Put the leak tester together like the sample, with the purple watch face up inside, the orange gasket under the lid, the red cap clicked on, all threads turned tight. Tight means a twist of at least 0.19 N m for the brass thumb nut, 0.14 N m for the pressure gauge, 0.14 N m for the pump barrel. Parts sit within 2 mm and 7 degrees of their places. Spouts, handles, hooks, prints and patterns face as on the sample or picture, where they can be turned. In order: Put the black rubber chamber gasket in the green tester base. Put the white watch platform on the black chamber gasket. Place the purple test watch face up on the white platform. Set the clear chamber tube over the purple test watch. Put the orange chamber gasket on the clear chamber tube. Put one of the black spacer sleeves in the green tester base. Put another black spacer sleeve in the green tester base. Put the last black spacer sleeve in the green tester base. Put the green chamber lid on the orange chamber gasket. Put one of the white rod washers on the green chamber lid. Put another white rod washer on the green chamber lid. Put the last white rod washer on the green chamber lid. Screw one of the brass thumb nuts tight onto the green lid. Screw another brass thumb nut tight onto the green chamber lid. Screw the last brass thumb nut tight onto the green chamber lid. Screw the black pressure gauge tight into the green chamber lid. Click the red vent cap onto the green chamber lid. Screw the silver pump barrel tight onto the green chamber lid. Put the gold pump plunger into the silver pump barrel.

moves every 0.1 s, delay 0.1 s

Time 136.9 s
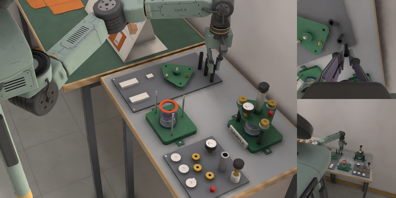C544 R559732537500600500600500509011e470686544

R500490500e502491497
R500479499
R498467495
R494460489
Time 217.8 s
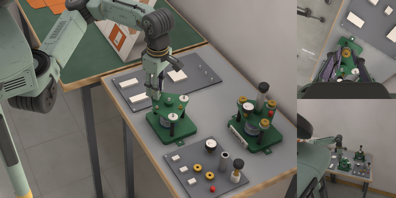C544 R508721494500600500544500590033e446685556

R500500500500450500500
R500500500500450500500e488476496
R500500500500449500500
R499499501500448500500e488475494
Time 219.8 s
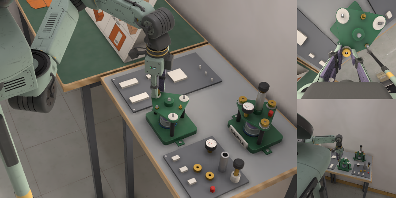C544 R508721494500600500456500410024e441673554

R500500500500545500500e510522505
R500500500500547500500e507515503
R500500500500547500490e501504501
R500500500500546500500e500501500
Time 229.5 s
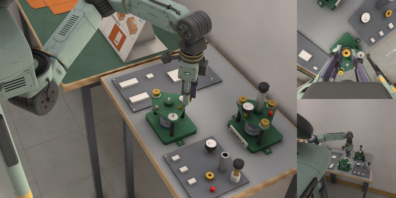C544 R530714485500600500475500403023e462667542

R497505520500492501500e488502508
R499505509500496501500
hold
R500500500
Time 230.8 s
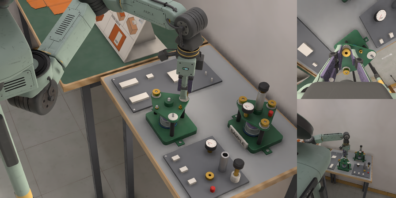C544 R529719490500600500482500402023e459670545

R500505500
hold
hold
R499501500500521500500e502506502
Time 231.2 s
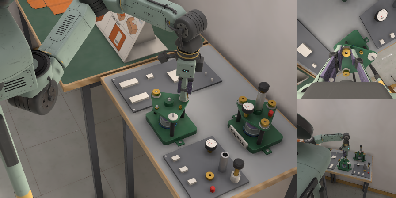C544 R529720490500600500478500402023e459670545

R499501500500542500500
R499501500500550500500e506517504
R499501500500551500500
R499501500500551500500e506517503
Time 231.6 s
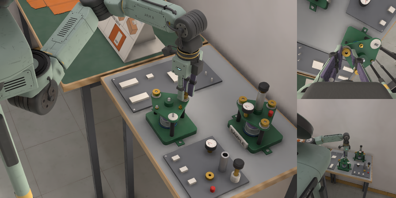C544 R529720490500600500418500442023e461677547

R499501500500551500500e504511502
R499500500500552500500e500500500
R499500500500551500500e500503501
R499500500500551500500e500501500
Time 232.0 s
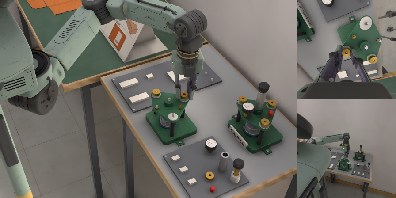C544 R529720490500600500401500515023e462680547

R499500500500550500500e499498500
R499500500500552500500e501504501
R499500500500552500500e499499500
R499500500500552500500e499499500
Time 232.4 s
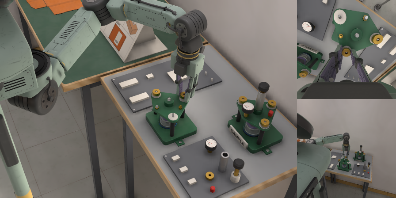C544 R530720490500600500438500579023e462680547

R498500500500552500500e498497500
R498500500500552500500e499498500
R498500500500552501500e502505501
R498500500501551501500
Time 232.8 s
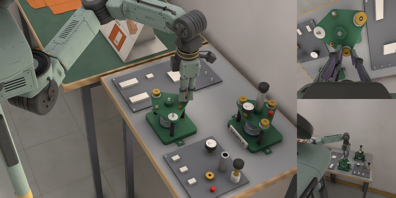C544 R530720490500600500511500599023e462680547

R499500500500547501500e505513501
R499500501500530501500
hold
R498500501
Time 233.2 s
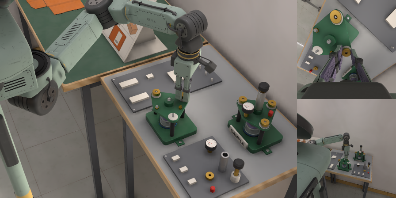C544 R530720490500600500545500589023e464684547

R498500501500500500500
hold
R500500500
hold
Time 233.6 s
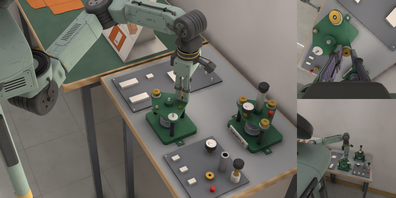C544 R530720490500600500545500589023e464684547

hold
hold
R499500501500499500510
R498500501500494500500
R498500500500476500500
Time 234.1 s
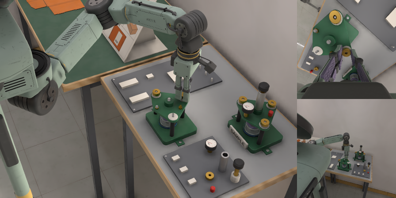C544 R529720490500600500543500590027e464684548

R500500500500457500500e495487499
R500500500500448501500e493481498
R500500500500447500500
R500500500500447500500e493482497
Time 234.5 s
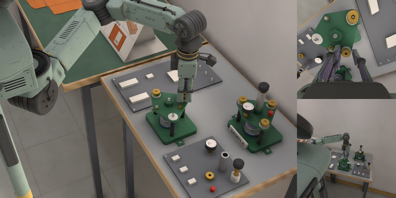C544 R529720490500600500473500596033e461678547

R500500500500446500500
R500499500500447500500e492481496
R500500499500447500500e497493499
R500500500500446500500
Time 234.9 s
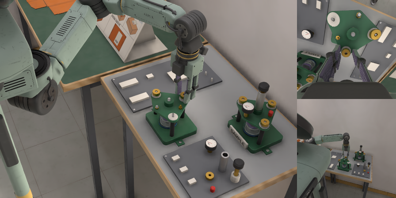C544 R529720490500600500417500556033e459671546

R500500499500446500500e501504501
R500499500500446500500
R500500500500447500500e499499500
R500500500500446500500e499498500
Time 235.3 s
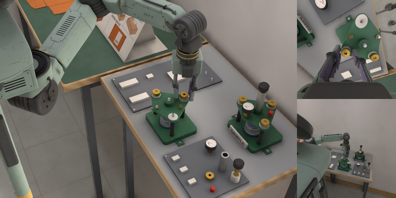C544 R529720490500600500402500479033e459671545

R500500499500446500500e501502501
R500500499500446500500e501501500
R500500499500446500500
R500500500500446500500e499499500
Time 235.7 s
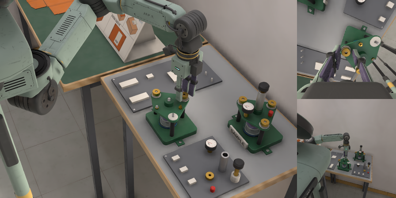C544 R529720490500600500456500410033e459670545

R500500501500446500500e500501501
R501501500500446500500e501503501
R501500500500447500500e500501500
R500500500500446500500e501503501
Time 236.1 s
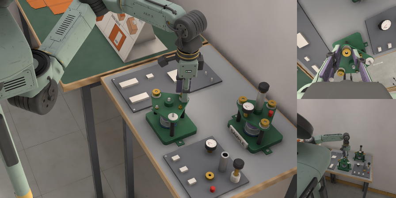C544 R529720490500600500525500403033e459671545

R500500500500447500500e499500501
R500500500500447500500e500502501
R500500500500446500500
R501500500500446500500e500500500
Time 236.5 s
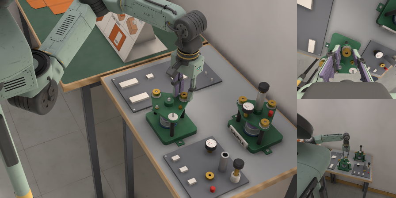C544 R529720490500600500587500451033e459671545

R500500500500447500500
R500500500500446500500
R500500501500451500486e499499500
R500500501500470500500
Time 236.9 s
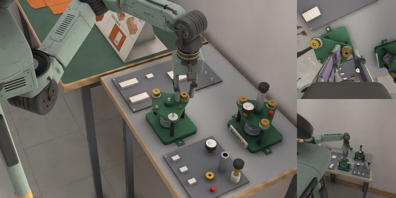C544 R529720490500600500596500529033e458669545

R500500500500495500500e502508503
R500499500500522500500e505512503
R500500499500544500500
R499500499500553500500e507519504
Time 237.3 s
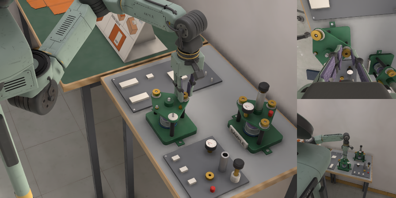C544 R529720490500600500597500522023e460675546

R499500499500554500495
R499500499500555500500e506516502
R499500499500555500500e501502500
R499500499500555501500e500500500
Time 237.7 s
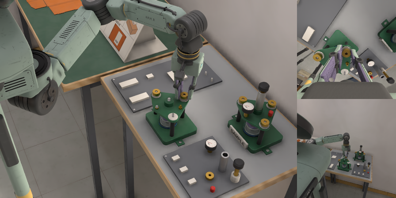C544 R530720490500600500583500445023e462680547

R498500499500555501500e500499500
R498500499500555501500e499498500
R498500500500556500500e499501501
R498500500500555500500e499499500
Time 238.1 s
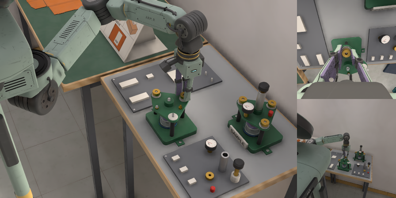C544 R530720490501600500508500400023e462680547

R498500500500556501500e501504501
R498500500500555501500e501501500
R498500500500555501500e499498500
R498500500500556500500e500501500
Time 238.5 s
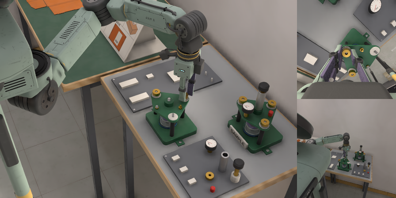C544 R529721490500600500432500426023e462680547

R498500501500555500500e499499500
R498500501501555500500e500500500
R499500501501555500500e498496500
R499500501500555500500e500500500
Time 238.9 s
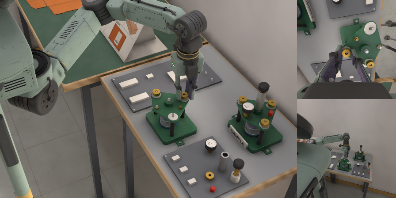C544 R529721490500600500400500498023e462680547

R499500501500555500500e499499500
R499500501501554500500e500498499
R499500501501555500500e502504500
R499500501500555500500e500499500
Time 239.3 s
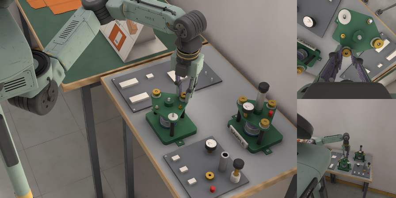C544 R529721490501600500423500563023e462680547

R499500501500556501500e500500500
R499500501501556500500e500498499
R499500501500556500500e499499500
R500500500500554500500e503505500
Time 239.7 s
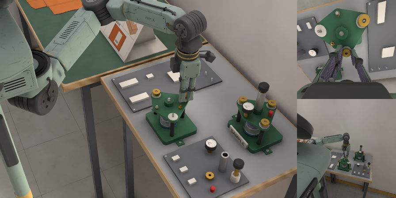C544 R529721490501600500504500600023e462680547

R500500500501551500500
R500500500500532500500
R499500500500512500500
hold
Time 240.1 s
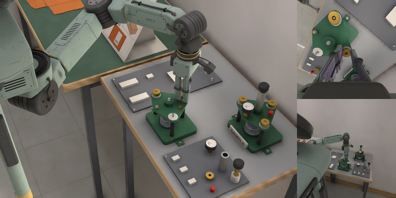C544 R529721490501600500551500586023e464684548

hold
R499500500500499501510
R499500500500494501500e499495499
R500500500500475500500
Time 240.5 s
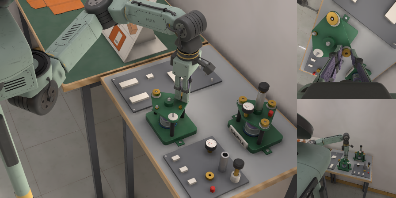C544 R529721490500600500550500587027e464683547

R500500501500456500500e494485499
R500500500500447500500
R500500500500446500500e493481497
R500500500500446500500
